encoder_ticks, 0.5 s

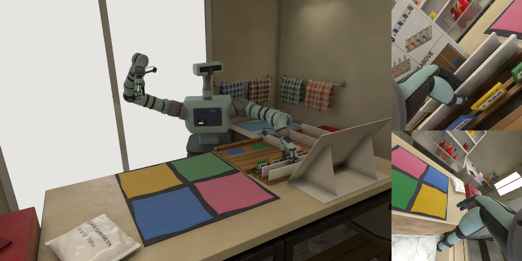R joints 107 85 -44 92 -138 135 163, 441 -332 348, 0 0 -100, 100 0 0, 81, tips 13 -10 103, 18 89 104, 3 90 105. L joints 68 63 -41 77 81 -100 84, 631 396 50, 0 0 -100, -86 -50 0, 23, tips 12 -21 105, 18 -57 105, 3 -57 105. Torso joints 264. Base. Camera 1800 81 589, -95 -9 -31, -8 100 -5
3266,3015,1552,3093,476,3588,3908,81,13,-10,103,18,89,104,3,90,105,2827,2770,1581,2929,2975,912,3001,23,12,-21,105,18,-57,105,3,-57,105,264,0,0,2048

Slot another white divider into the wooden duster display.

3265,3015,1552,3093,476,3588,3908,81,13,-10,103,18,89,104,3,90,105,2823,2767,1579,2928,2970,918,3001,24,13,-20,105,18,-57,105,3,-57,105,264,0,0,2048
